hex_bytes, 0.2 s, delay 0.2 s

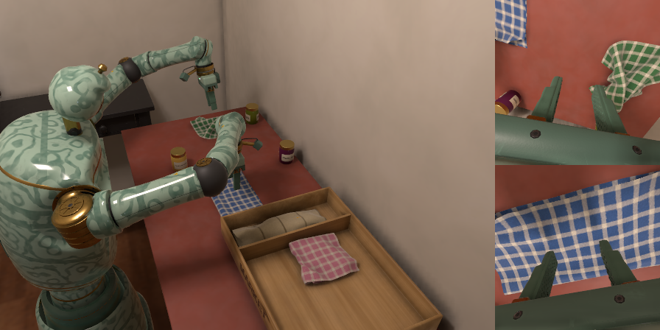R -53 850 1052, 1 100 -1, 37 -1 -93, 56. L -138 732 1359, 15 98 -13, -33 17 93, 40. Base. Camera 906, 0 60 80, 100 1 0

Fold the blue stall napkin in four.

8057FB87B8008008007E2800800800800800800A31800800800
